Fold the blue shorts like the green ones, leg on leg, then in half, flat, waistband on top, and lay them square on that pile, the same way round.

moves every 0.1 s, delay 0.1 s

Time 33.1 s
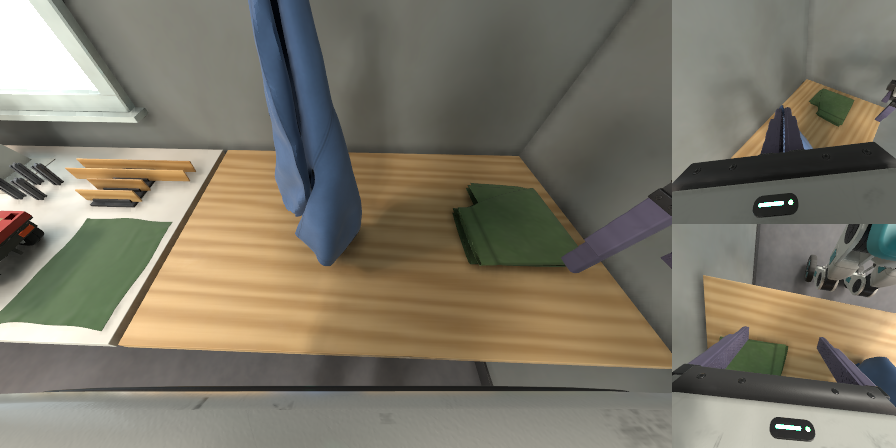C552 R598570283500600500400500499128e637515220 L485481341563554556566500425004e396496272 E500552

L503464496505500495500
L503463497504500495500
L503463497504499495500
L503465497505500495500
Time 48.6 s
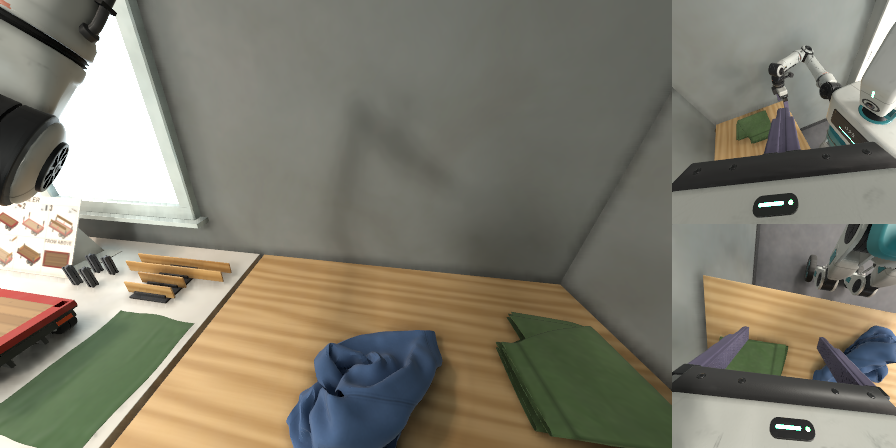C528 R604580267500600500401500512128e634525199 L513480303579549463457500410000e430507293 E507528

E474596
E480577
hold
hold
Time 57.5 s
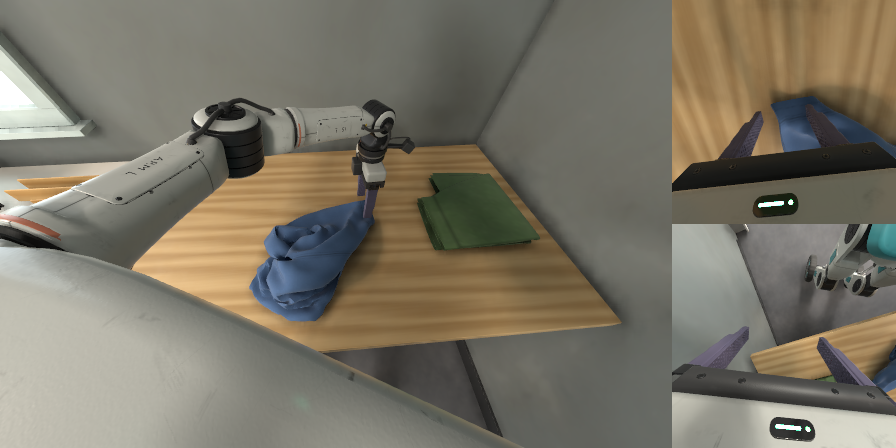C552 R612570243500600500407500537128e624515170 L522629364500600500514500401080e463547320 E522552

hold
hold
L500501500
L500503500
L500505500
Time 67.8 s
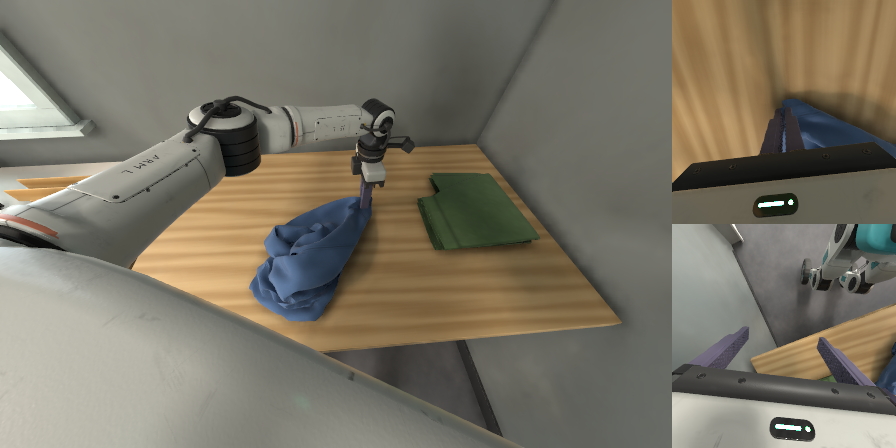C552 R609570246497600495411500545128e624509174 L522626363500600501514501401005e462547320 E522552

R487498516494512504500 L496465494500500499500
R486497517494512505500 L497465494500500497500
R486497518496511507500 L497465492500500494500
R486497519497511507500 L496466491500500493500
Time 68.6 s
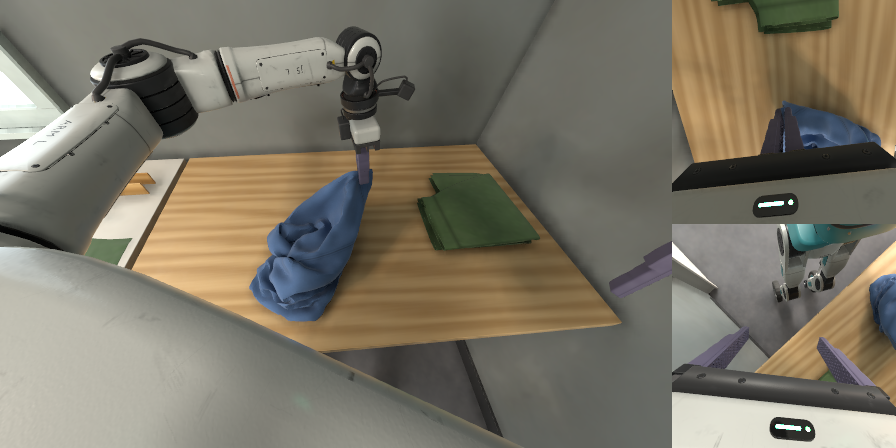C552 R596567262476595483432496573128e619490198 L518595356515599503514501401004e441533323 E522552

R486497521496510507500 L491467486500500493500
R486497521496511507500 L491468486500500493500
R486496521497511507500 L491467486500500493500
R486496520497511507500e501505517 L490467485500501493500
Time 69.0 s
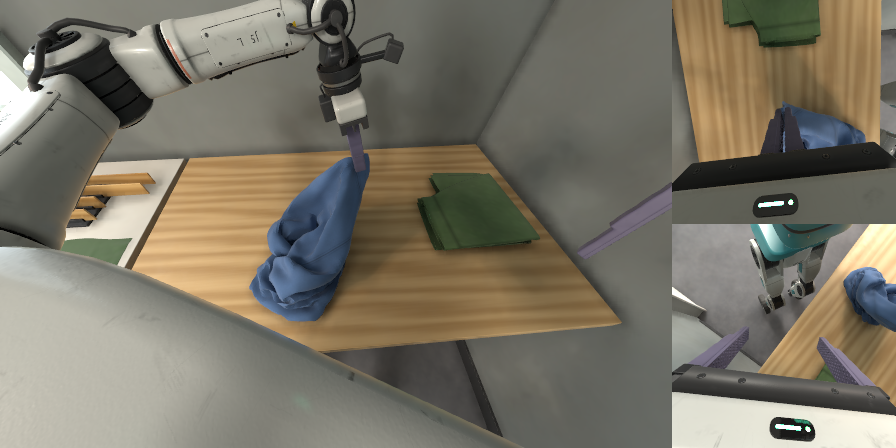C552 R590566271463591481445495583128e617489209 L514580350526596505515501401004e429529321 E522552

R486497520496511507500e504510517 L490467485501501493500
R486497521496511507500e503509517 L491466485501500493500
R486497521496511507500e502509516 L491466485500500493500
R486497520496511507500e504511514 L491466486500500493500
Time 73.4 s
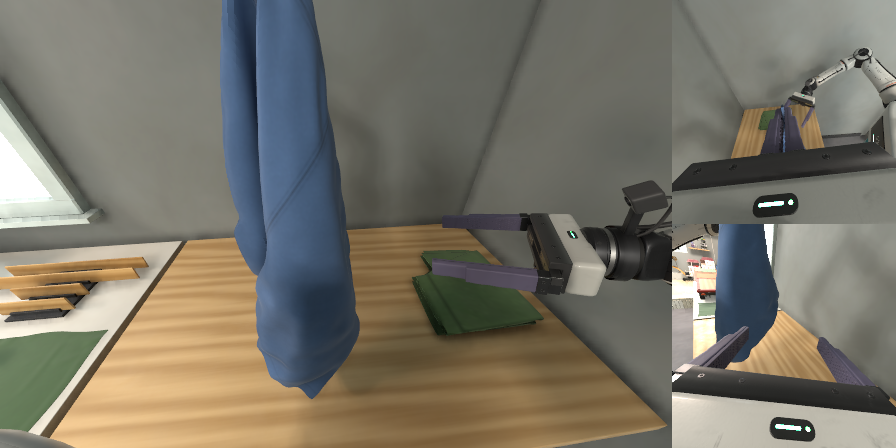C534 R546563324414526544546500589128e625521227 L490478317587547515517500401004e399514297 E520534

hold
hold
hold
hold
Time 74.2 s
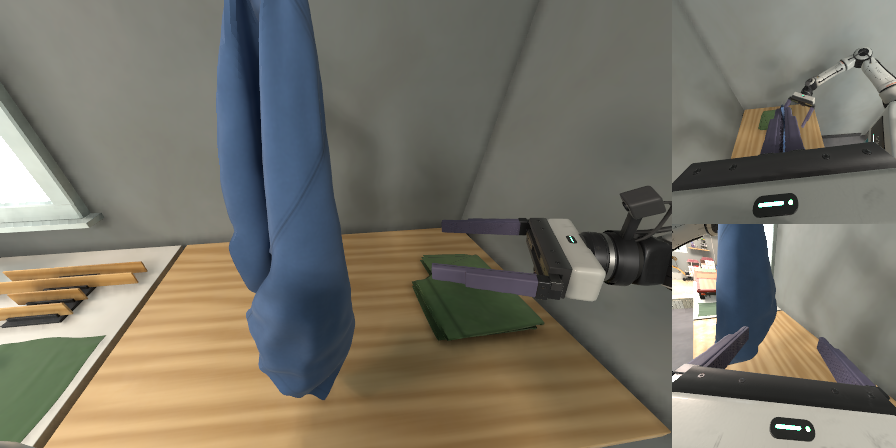C533 R545563324414526544546500589128e625521227 L490479317587547515517500401004e399514297 E520533

hold
hold
hold
hold
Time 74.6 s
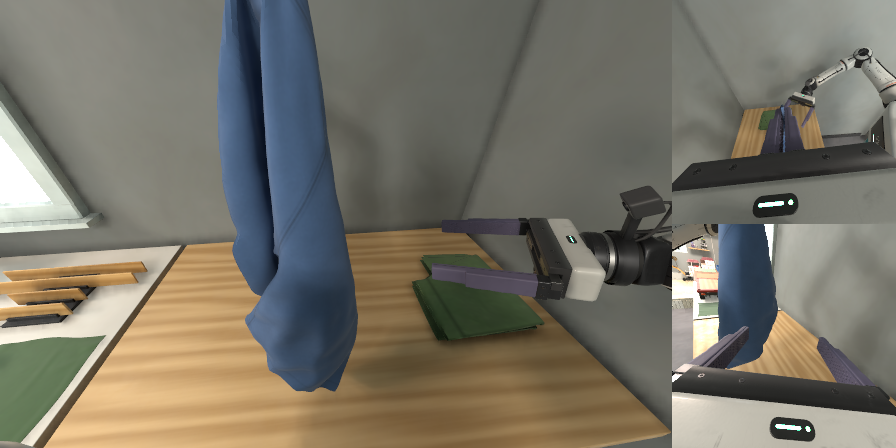C533 R545563324414526544546500589128e625521227 L490479317587547515517500401004e399514297 E520533

Re499497500 L498499503501497500500
L497499507501494499500
L495498510501491498500
L493498513501489498500
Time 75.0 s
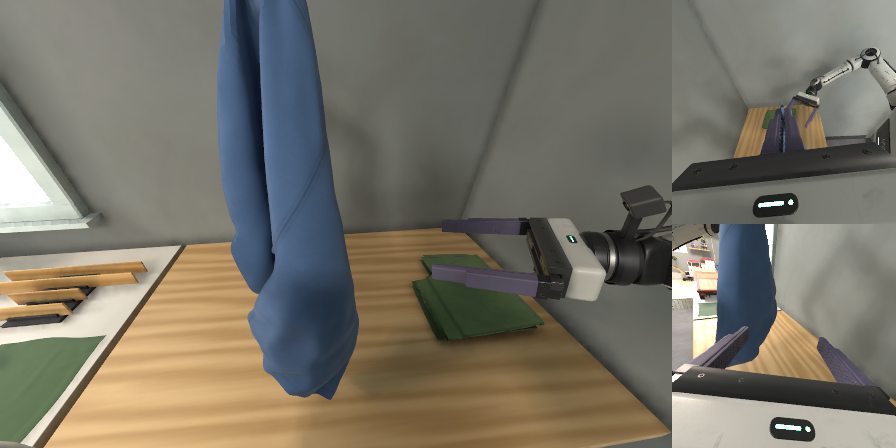C533 R545563324414526544546500589128e625520227 L489479319586546521523500403004e398514297 E520533

L492498514501488498500
L492498514501487498500
L491498515502486498500
L490498515502485498500
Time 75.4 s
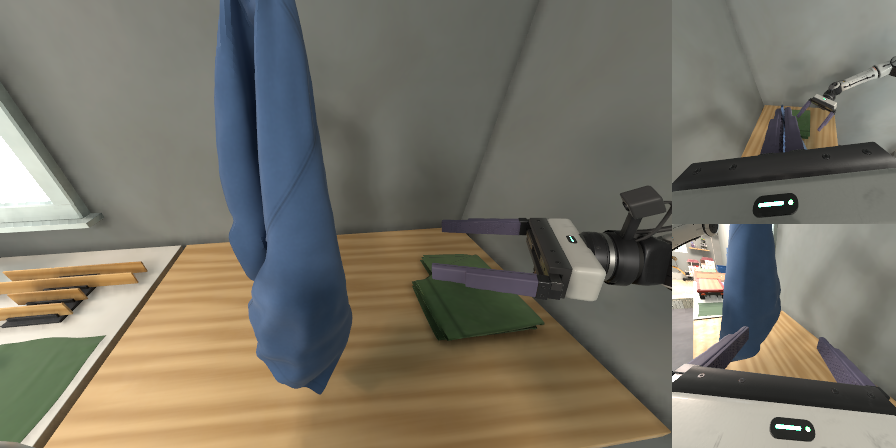C533 R545563324414526544546500589128e625520227 L485478325582544537541501409004e395514294 E520533

L489497514501486498500
L489498514501486498500
L490498513501486498500
L490498512501486498500
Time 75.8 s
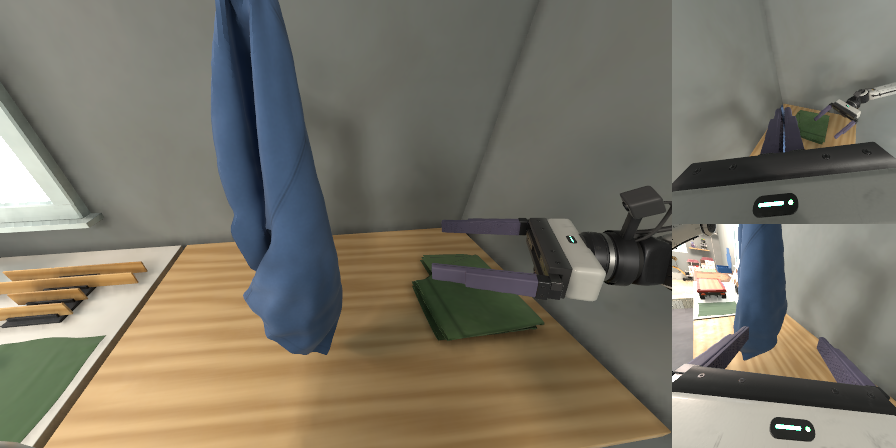C533 R545563324414526544546500589128e625520227 L481477332573541555560501420004e393514292 E520533

L489499512502486498500
L488499512502486498500
L487498512502486499500
L487498511502486499500
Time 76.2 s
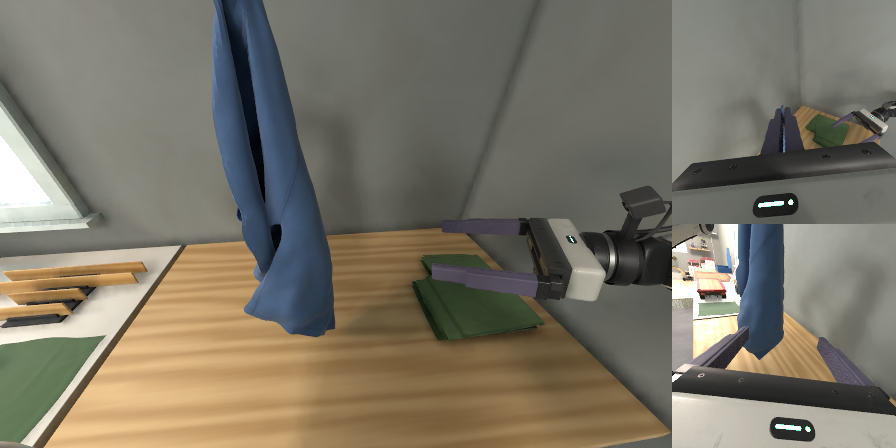C533 R545563324414526544546500589128e625520227 L476477337561537570576500434004e392514291 E520533

L487499511502486499500
L486499511502486499500
L486499510502486500500
L485499509502486499500e501494496
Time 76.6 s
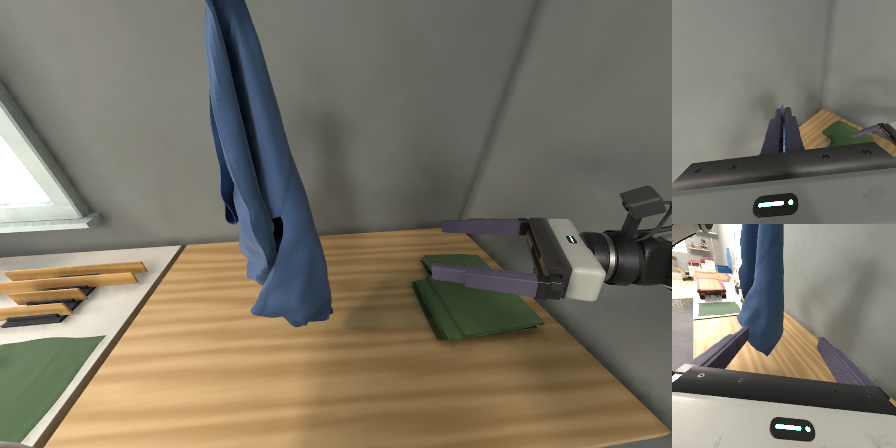C533 R545563324414526544546500589128e625520227 L470477342545535582588501452004e392512290 E520533

L485499509502486499500e500494496
L484498509503486499500
L484499508502486500500
L485499508502486500500
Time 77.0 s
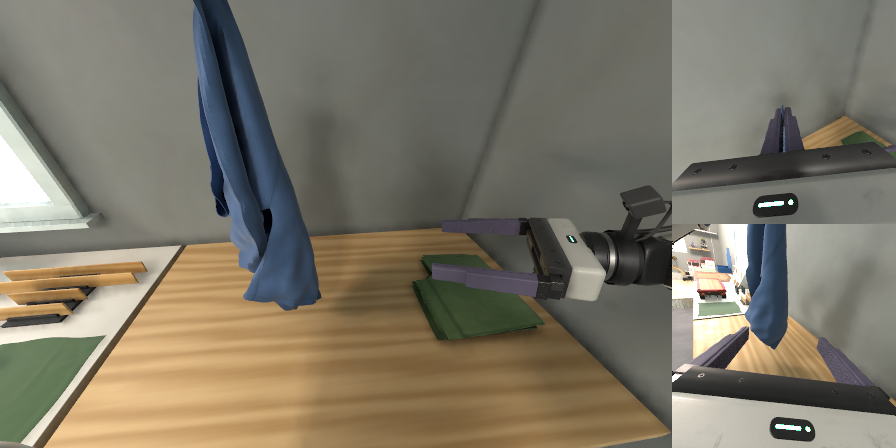C533 R545563324414526544546500589128e625520227 L463476347527531591596501472004e393510289 E520533

L485499507502486499500
L485499506502486499500
L485499505503486499500
L486499504502486500500
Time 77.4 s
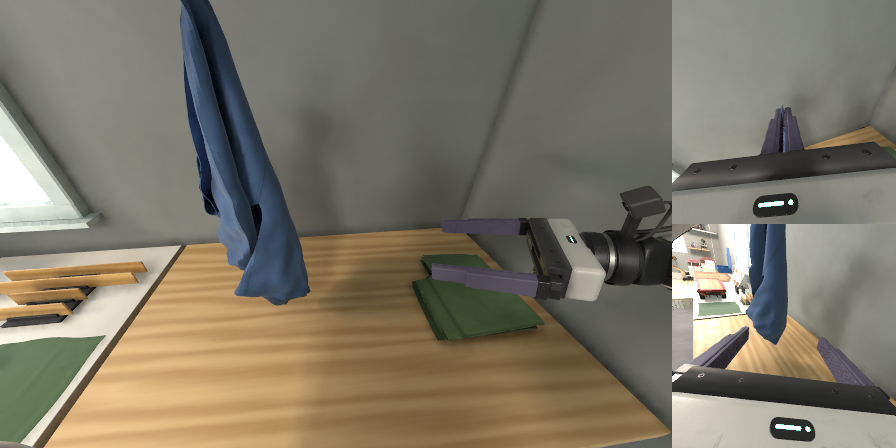C533 R545563324414526544546500589128e625520227 L456476350507529596600500492004e395507289 E520533

L487498503502486500500
L487498503502486500500e507489497
L486499503502486501500e505486493
L486499502501486501500e506486493
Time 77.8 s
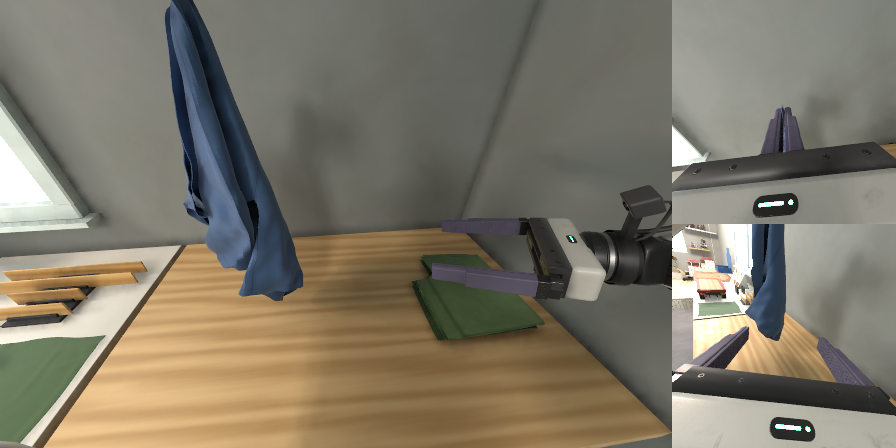C533 R545563324414526544546500589128e625520227 L450476351487526596599500514004e398503289 E520533

L487499502501486501500e507486494
L487499502502486501500e509488497
L487499501502486501500e510490498
L488500500501486500500e510486493
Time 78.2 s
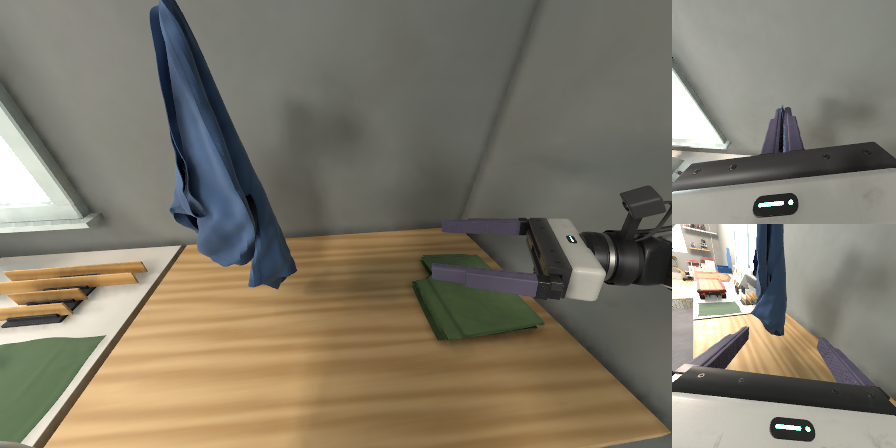C533 R545563324414526544546500589128e625520227 L444476352466524591594501534004e401498287 E520533

L489499500501486500500e509481487
L488498499502486501500e509479485
L489499499502487501500e510481485
L490500499501488500500e511484487
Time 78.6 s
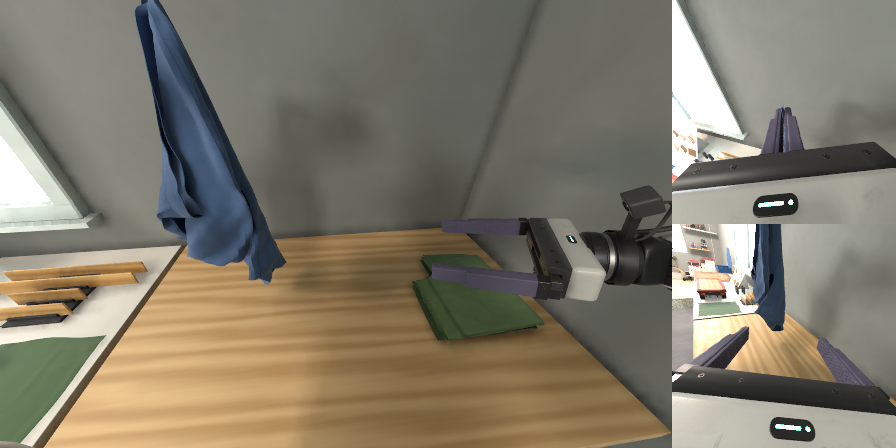C533 R545563324414526544546500589128e625520227 L438475352447522582584501554004e405490283 E520533

L492499498501491500500e510488490
L495499498501494500500e507491492
L497499499500496500500
hold
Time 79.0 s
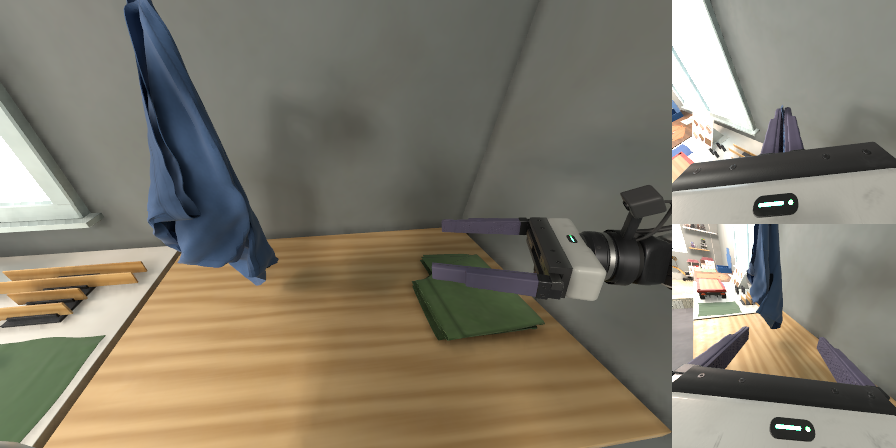C533 R545563324414526544546500589128e625520227 L435475352438521575577500564004e410484278 E520533

L501500500500500501500
hold
hold
hold
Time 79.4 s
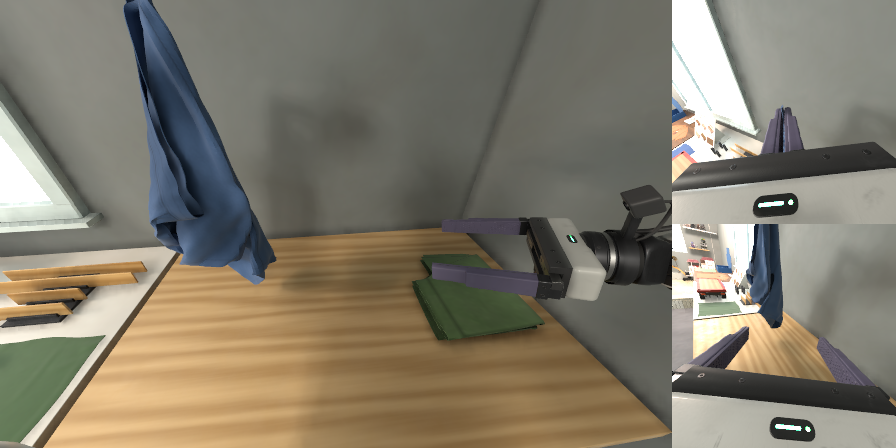C533 R545563324414526544546500589128e625520227 L435475352437521575577501564004e410484278 E520533

E502500
E518497
E543493
E564489
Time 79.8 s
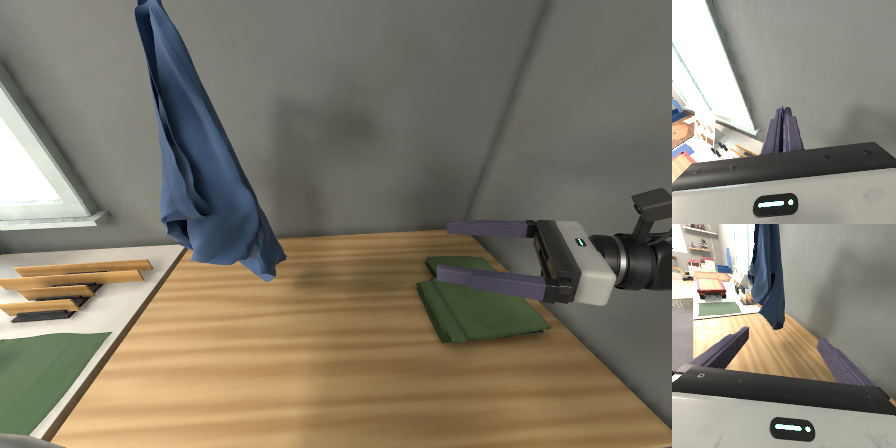C533 R549563322416526547549500587128e625520222 L440475354440521577579501561004e412484281 E522533

E567489
E548492
hold
hold
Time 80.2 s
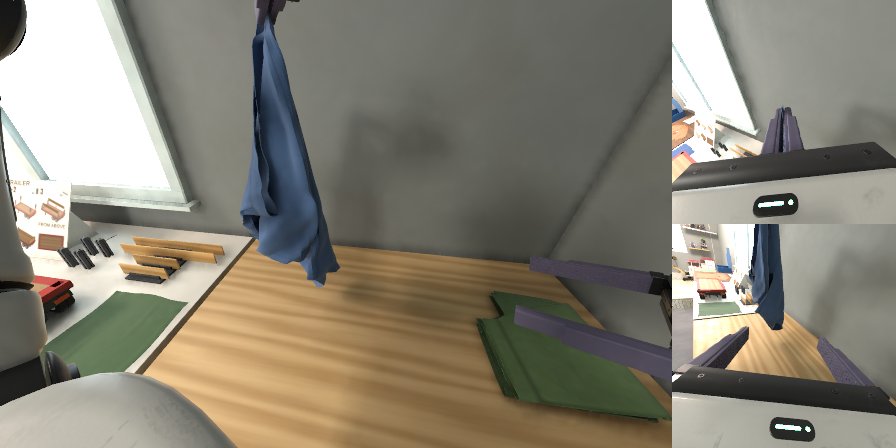C530 R572564307430526567569500572128e620521191 L475476365461521590592501539004e429485302 E537530

hold
hold
hold
hold
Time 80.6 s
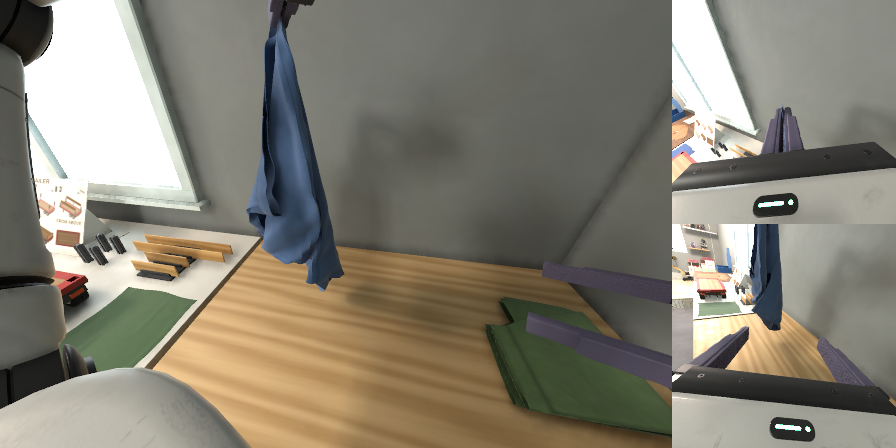C530 R574564306432526568571500571128e620521189 L478477366463521591593501538004e431485303 E538530

hold
hold
hold
hold
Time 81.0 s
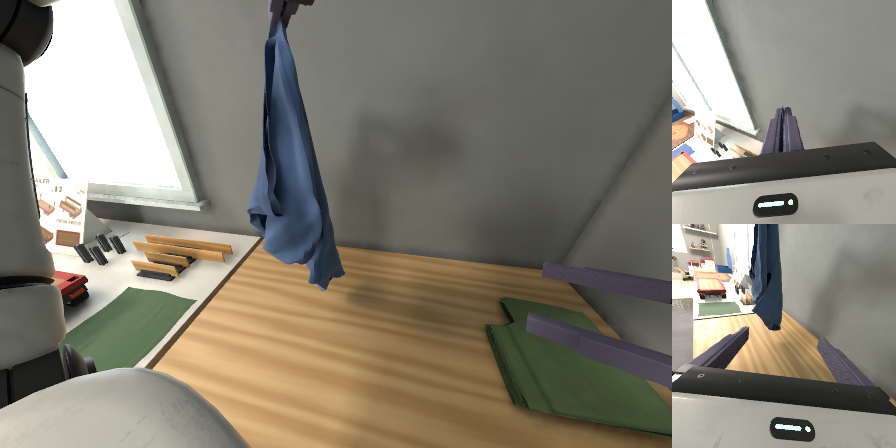C530 R574564306432526568571500571128e620521189 L478477366463521591593501538004e431485303 E538530

hold
hold
hold
hold
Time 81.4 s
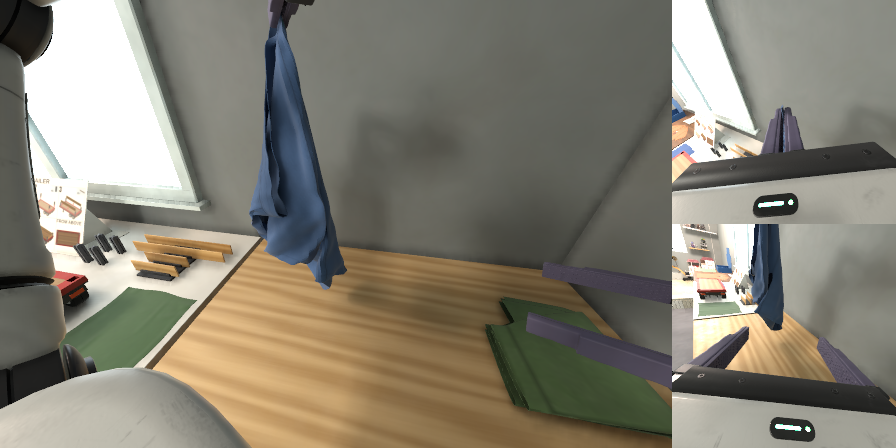C530 R574564306432526568571500571128e620521189 L478477366463521591593501538004e431485303 E538530

hold
hold
hold
hold
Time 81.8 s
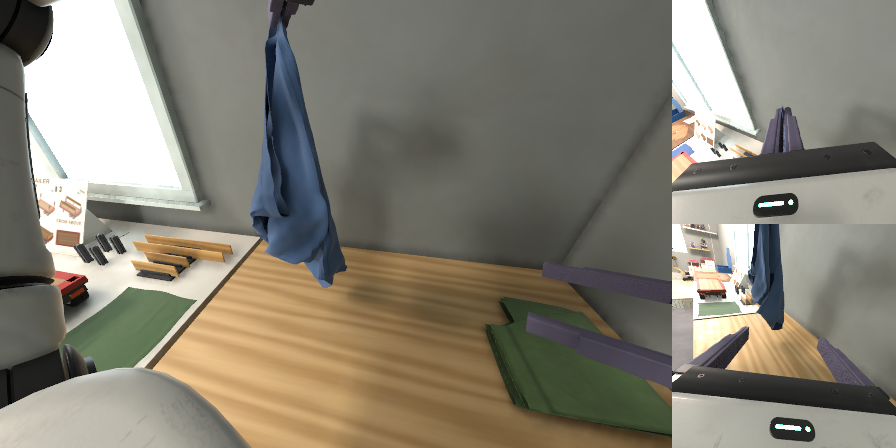C530 R574564306432526568571500571128e620521189 L478477366463521591593501538004e431485303 E538530

hold
hold
hold
hold
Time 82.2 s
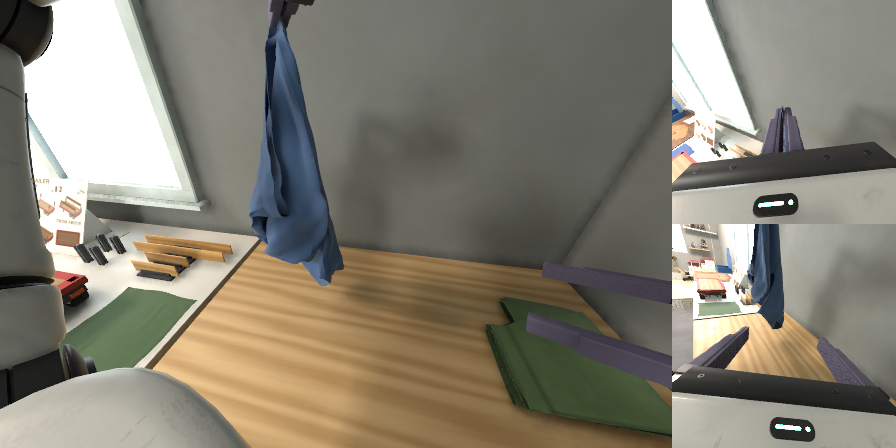C530 R574564306432526568571500571128e620521189 L478477366463521591593501538004e431485303 E538530

hold
hold
hold
hold
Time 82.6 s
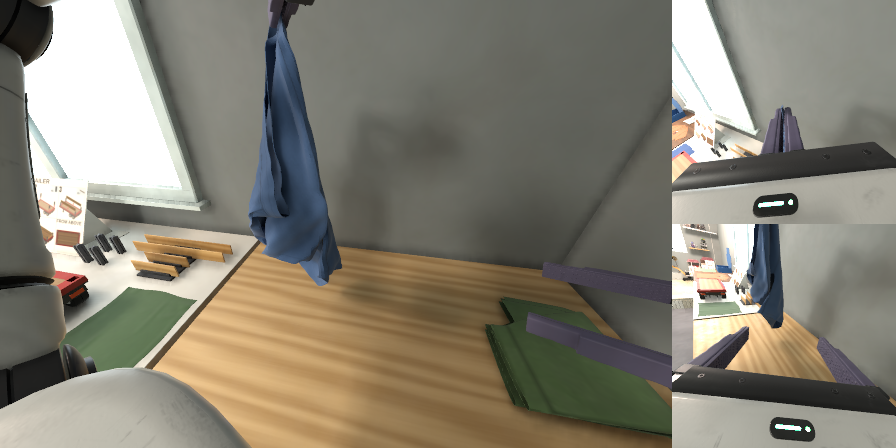C530 R574564306432526568571500571128e620521189 L478477366463521591593501538004e431485303 E538530

hold
hold
hold
hold
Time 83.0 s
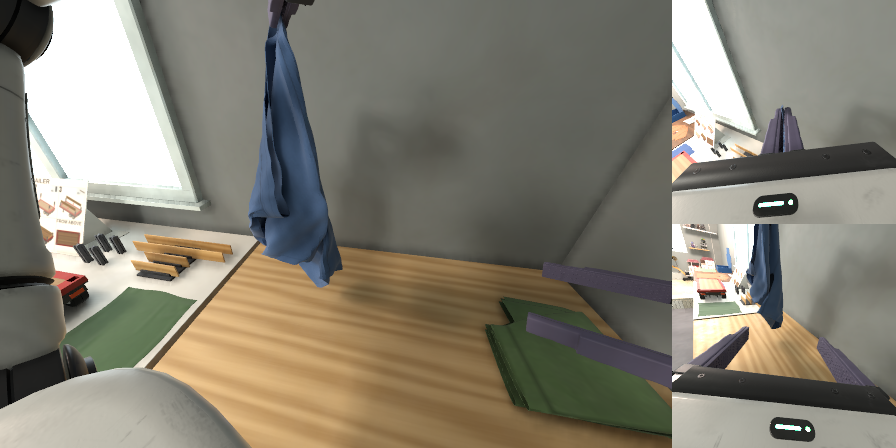C530 R574564306432526568571500571128e620521189 L478477366463521591593501538004e431485303 E538530

hold
hold
hold
hold
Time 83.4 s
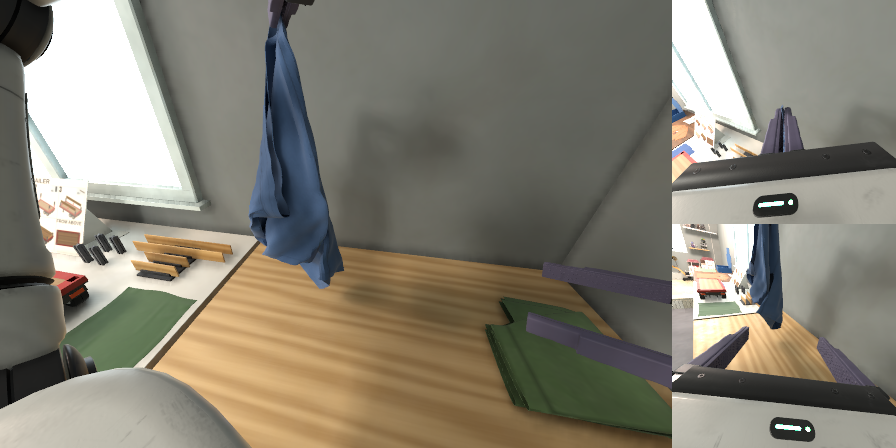C530 R574564306432526568571500571128e620521189 L478477366463521591593501538004e431485303 E538530

hold
hold
hold
hold
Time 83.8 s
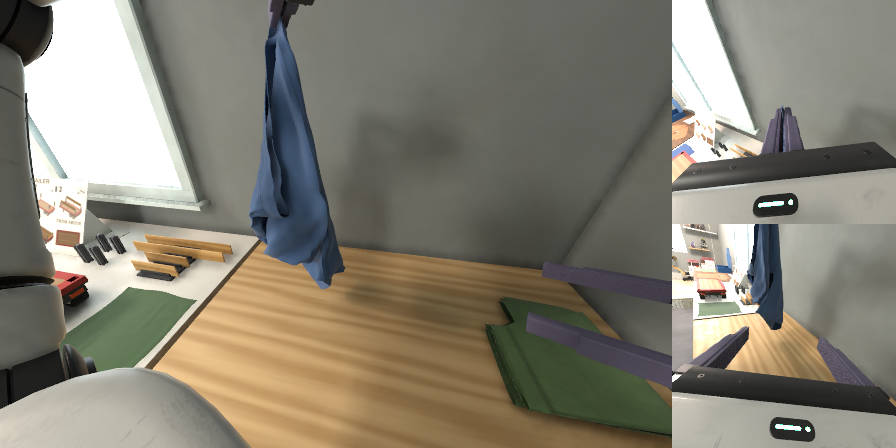C530 R574564306432526568571500571128e620521189 L478477366463521591593501538004e431485303 E538530

hold
hold
hold
hold
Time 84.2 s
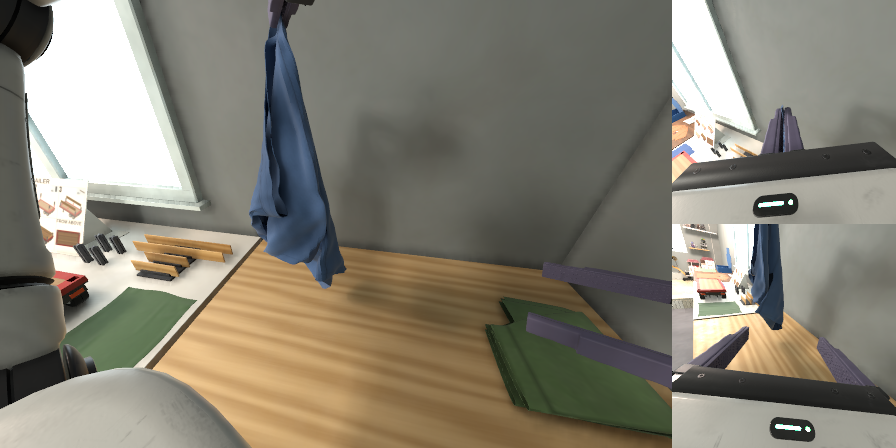C530 R574564306432526568571500571128e620521189 L478477366463521591593501538004e431485303 E538530

hold
hold
hold
hold
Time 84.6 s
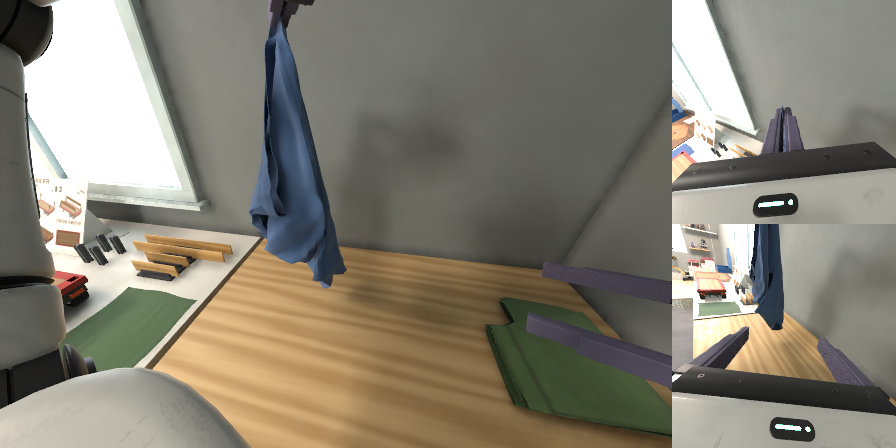C530 R574564306432526568571500571128e620521189 L478477366463521591593501538004e431485303 E538530

hold
hold
hold
hold
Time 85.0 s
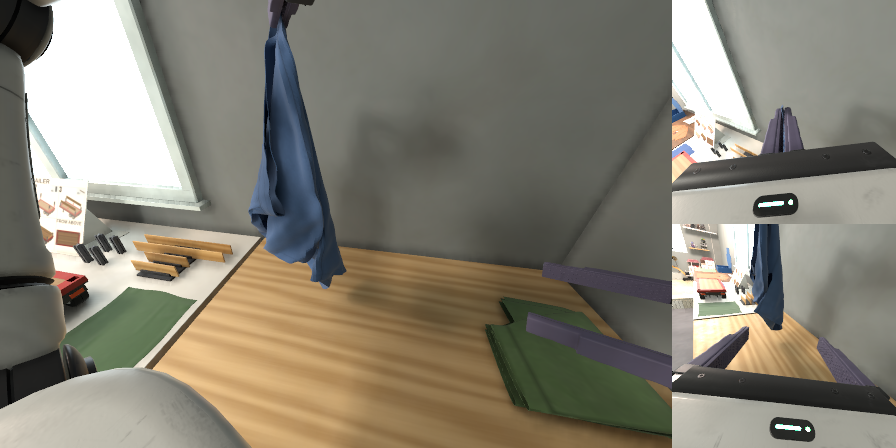C530 R574564306432526568571500571128e620521189 L478477366463521591593501538004e431485303 E538530

hold
R500500499
R502500498
R504501496498501500500
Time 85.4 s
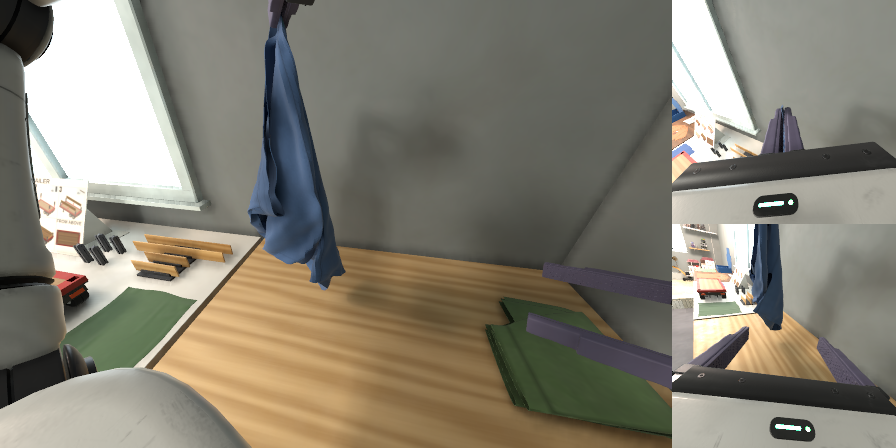C530 R574564305432526568571500571128e620521189 L478477366463521591593501538004e431485303 E538530

R507501494497502500500
R510501491496503500500
R513502488494504500500
R515503486493504500500e498495484
